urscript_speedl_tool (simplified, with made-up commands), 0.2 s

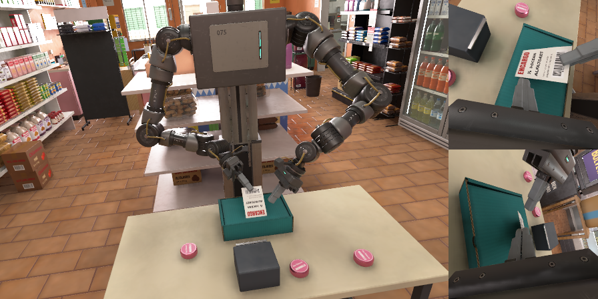R 48 598 922, 54 52 -66, 6 -81 -59, 0. L 123 612 865, -60 79 -12, -20 0 98, 0. Base. Camera 736, -3 42 91, 100 8 0

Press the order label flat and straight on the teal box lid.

right: speedl(in_tool([-0.005, -0.072, 0.008, 0.00, 0.00, 0.00]), a=5)
right: rq_move(255)
left: speedl(in_tool([0.063, 0.006, 0.081, 0.00, 0.00, 0.00]), a=5)
left: rq_move(255)
set_base([0.000, 0.000, 0.00])
